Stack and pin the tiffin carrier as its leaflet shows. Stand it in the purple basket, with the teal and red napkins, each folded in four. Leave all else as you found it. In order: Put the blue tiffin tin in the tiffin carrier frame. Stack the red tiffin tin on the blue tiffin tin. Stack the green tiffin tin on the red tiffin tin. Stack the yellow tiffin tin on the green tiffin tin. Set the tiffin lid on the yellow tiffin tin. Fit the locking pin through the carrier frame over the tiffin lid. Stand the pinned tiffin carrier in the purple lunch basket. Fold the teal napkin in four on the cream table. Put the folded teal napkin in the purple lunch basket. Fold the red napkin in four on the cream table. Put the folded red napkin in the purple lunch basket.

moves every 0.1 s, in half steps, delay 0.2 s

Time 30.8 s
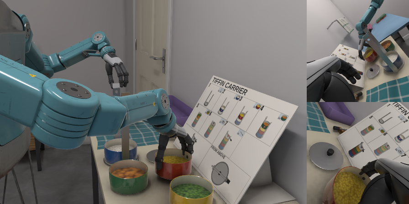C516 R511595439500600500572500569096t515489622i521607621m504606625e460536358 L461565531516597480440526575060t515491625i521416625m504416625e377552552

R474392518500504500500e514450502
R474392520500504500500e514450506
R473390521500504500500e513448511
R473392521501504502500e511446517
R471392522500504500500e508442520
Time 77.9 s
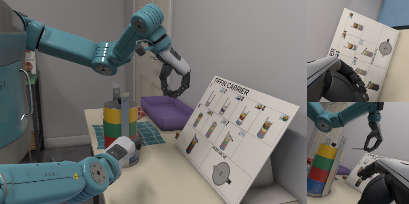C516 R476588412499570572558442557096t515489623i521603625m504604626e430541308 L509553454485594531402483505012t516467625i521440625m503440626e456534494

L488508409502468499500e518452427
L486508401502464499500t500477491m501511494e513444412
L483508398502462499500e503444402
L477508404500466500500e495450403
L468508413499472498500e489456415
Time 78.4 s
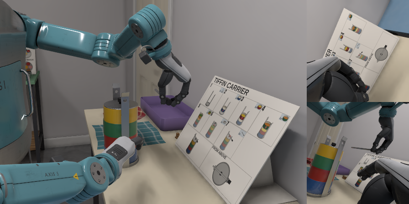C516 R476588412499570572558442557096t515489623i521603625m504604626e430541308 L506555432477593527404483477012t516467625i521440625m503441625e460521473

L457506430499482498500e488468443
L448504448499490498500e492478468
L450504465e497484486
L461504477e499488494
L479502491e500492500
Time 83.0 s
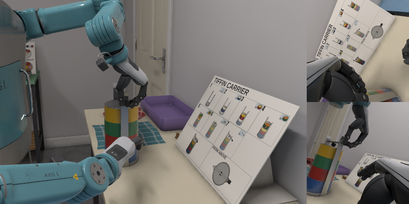C516 R476588412499570572558442557096t515489623i521603625m504604626e429541308 L478559446475593528406484471012t515468625i522442625m505442624e458493496

Lt502475491
hold
hold
Lt501487497i499506498m500505498
Lt499500500i500501500m500501500
Lt500501500i500499500m500499500
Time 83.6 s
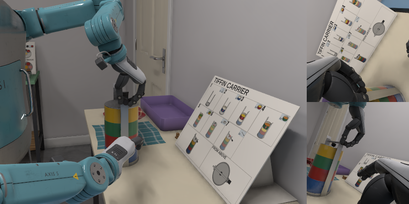C516 R476588412499570572558442557096t515489623i521603625m504604626e430541308 L477559449475593528406483471012t515468625i522442625m505442624e457492499

Lt500501500i500498500m500498500
Lt500501500i500498500m500498500
Lt500502500i500497500m500497500
Lt500507499i500492500m500492500
Lt500510499i500487500m500488500
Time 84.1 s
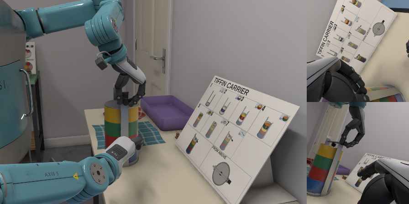C516 R476588412499570572558442557096t515489623i521603625m504604626e430541308 L477559449475593528406483471017t515471625i522439625m505439625e457492499

hold
Lm500494500
hold
hold
hold
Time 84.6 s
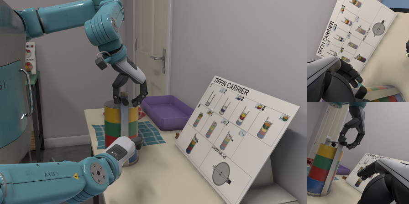C516 R476588412499570572558442557096t515489623i521603625m504604626e430541308 L477559449475593528406483471040t515481624i522426625m505426625e457492499

hold
L496502514491498491500
L490502528483498484500t500499500
L486502534478498480500
L486502534477496478500
L486504534477496478500
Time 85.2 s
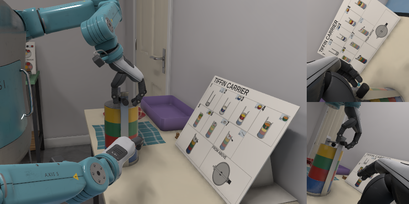C516 R476588412499570572558442557096t515489623i521603625m504604626e430541308 L475560454484597518405490471040t515481624i522426625m505426625e455493509

L486504534478498480500t500498500i499502500m500502500
L485506532483498484500t500495500i499504500m500504500
L487508527488498490500i500504500
L494506514t500496500i500504500m500504500
L498504505t501493499i500505499m500502500
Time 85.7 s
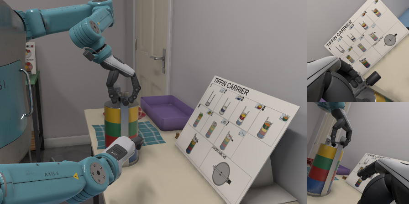C516 R476588412499570572558442557096t515489623i521603625m504604626e430541308 L472561462500600500405500470033t515477624i521429625m505429625e447496525

Lt500499500i500501500
Lt501494499i500504500m500502500
Lt501485496i500510498m500506499
Lt500498500i500503500m500504500
Lt499501502i500503501m499504501
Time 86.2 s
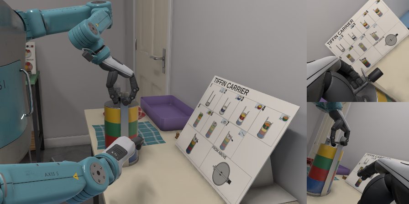C516 R476588412499570572558442557096t515489623i521603625m504604626e430541308 L472562462500600500405500470019t516468623i521436625m505433625e446497526

Lt499504503m499503501
Lt500499501i500503500m500504500
Lt500495500i500506500m500505500
Lt500494500m500505500
Lt500495500i500505500m500505500
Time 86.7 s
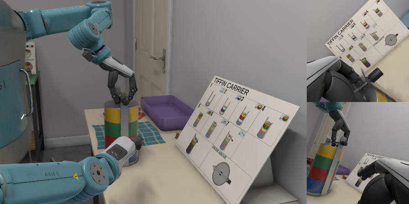C516 R476588412499570572558442557096t515489623i521603625m504604626e430541308 L472562462500600500405500470012t515467625i521440625m504440625e446497526

Lt500495500i500506500m500505500
Lt500495500i500506500m500505500
Lt500495500m500505500
Lt501489496i499509496m500504498
Lt503476489i498517492m501507496
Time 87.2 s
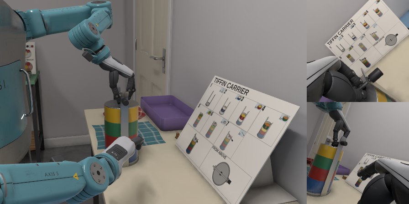C516 R476588412499570572558442557096t515489623i521603625m504604626e430541308 L472561462500600500405500470000t515460625i521447626m504447626e446497526

Lt505466481i498524487m501509494
Lt505468482
Li499524488m500508496
hold
L500498504
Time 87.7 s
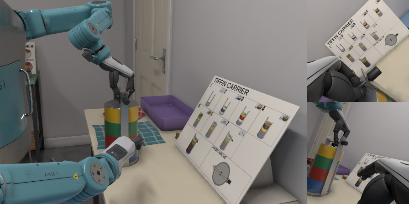C516 R476588412499570572558442557096t515489623i521603625m504604626e430541308 L472562462500600500405500470000t515455623i520449625m505451623e446497526

L499496507i498524487
L498494513
L496492518t505470483
L493490526
L492486531e472486528
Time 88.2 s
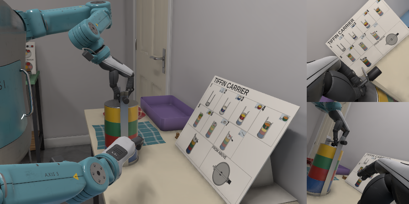C516 R476588412499570572558442557096t515489623i521603625m504604626e429541308 L472561464500600500405500470000t515455623i521449625m503452623e444497528

L495480541
L496476552
L499468562502498499500m502508495
L501458567t506470483m502509494
L504438572501498497500m501510493
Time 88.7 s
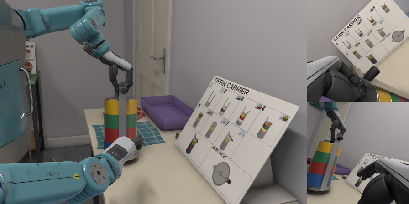C516 R476589412499570572558442557096t515489623i521603625m504604626e429541308 L470558477499600500405499469000t514455623i521449625m504450625e433496540

L508436579m499510494
L515442585500496500500
L521450588
L529452589502496499500t507470483
L533456589
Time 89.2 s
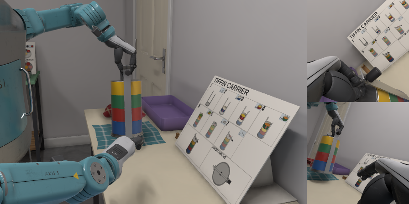C516 R476588412499570572558442557096t515489623i521603625m504604626e429541308 L473546496500600499406499467000t514455623i521449625m505450624e415498551

L541462587502496499500
L549468585502496499500
L556474581502496499500
L561478578502496499500
L567484576501496497500
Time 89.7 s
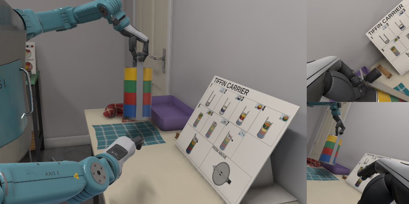C516 R476588412499570572558442557096t515489623i521603625m504604626e429541308 L486538522499600499407499464000t514455623i521449625m505450625e404501556

Re502500499 L570486574501496497500e528486490
L572486573502496499500t508470483e536482486
L571486571504496498500e541482483
L569488568503496496500e546486480
L567488562501496497500e549488477
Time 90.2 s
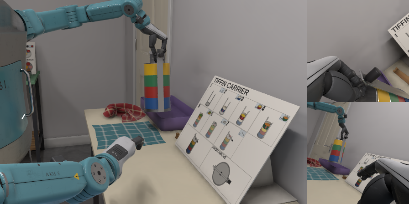C516 R477589412499570572558442557096t515489623i521603625m504604626e430541308 L505538543499600499408499460000t514455623i521449625m505450625e412499553

L557488553e548490475
L550486544503498496500e546494476
L540486533503498496500e540494477
L531486524e530494480
L521486514502498499500e522492482
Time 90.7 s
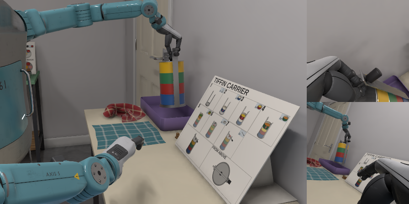C516 R476589412499570572558442557096t515489623i521603625m504604626e430541308 L519538558499600499409499458000t514455623i521449625m505450625e424497546

L512488505t506470483
L506486499
hold
hold
hold
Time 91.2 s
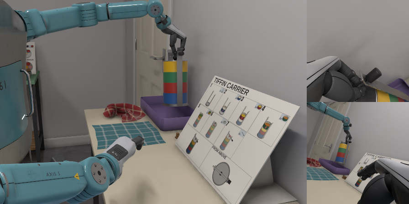C516 R476589412499570572558442557096t515489623i521603625m504604626e430541308 L523538560499600500410499457000t514455623i521449625m505449625e428497544

hold
hold
L496486497
hold
Li497524487
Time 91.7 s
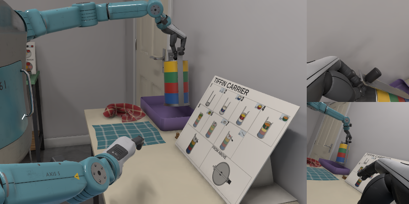C516 R477589412499570572558442557096t515489623i521603625m504604626e430541308 L523538560500600500410500457000t514455623i521449625m505449625e428497544

L498486496
hold
hold
hold
hold
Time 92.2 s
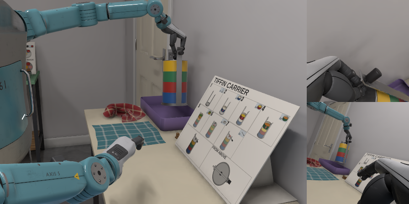C516 R476589412499570572558442557096t515489623i521603625m504604626e430541308 L522537560500600500410500457000t514455623i522450625m505449625e428497544

hold
hold
hold
Lt506470483
hold
